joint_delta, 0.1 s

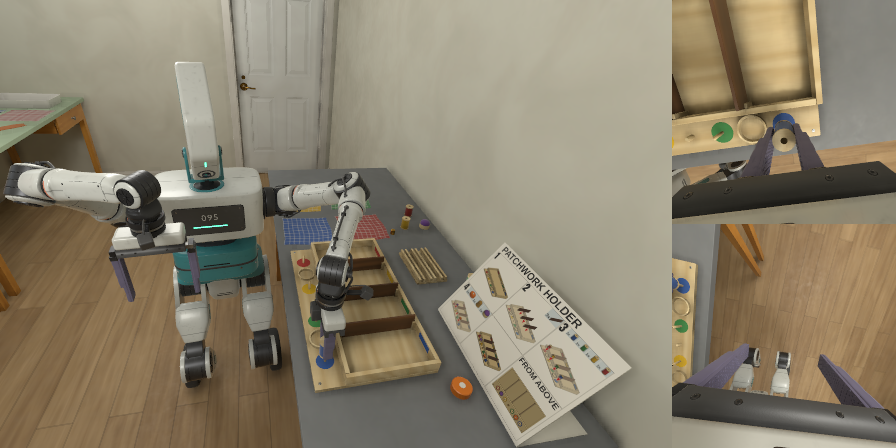R joints 135 22 -105 83 -50 98 -121, 430 -95 225, 0 0 -100, 0 -100 0, 128. L joints -55 147 47 77 124 -78 115, 543 270 56, 0 0 -100, 100 -7 0, 34. Torso joints 213. Base. Camera 1092 82 803, -80 27 -53, 28 96 7

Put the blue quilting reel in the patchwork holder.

L496499498503498506502490 B500500500
